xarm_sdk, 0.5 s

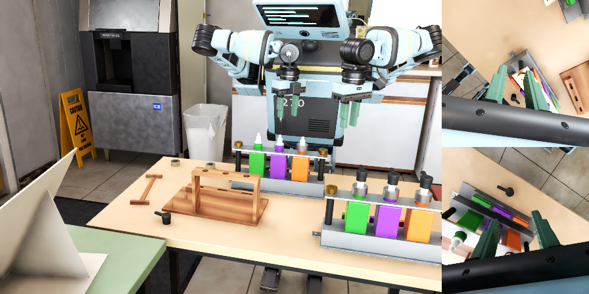R 390 -46 225, 1 0 -100, -69 72 0, 49. L 556 150 253, 0 0 -100, 68 -73 0, 27. Base. Camera 1718 80 576, -91 -25 -34, -27 96 0
right.set_servo_cartesian([390.4, -45.9, 225.2, -179.8, 0.3, -136.4])
right.set_gripper_position(375)
left.set_servo_cartesian([555.5, 150.0, 253.3, -180.0, 0.2, 42.9])
left.set_gripper_position(207)
base.move(0.0, 0.0, 0.0)

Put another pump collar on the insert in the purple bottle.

right.set_servo_cartesian([394.8, -45.8, 223.4, -180.0, 0.0, -136.5])
left.set_servo_cartesian([559.8, 150.3, 250.9, -179.8, 0.4, 42.9])
base.move(2.0, -0.2, 0.1)
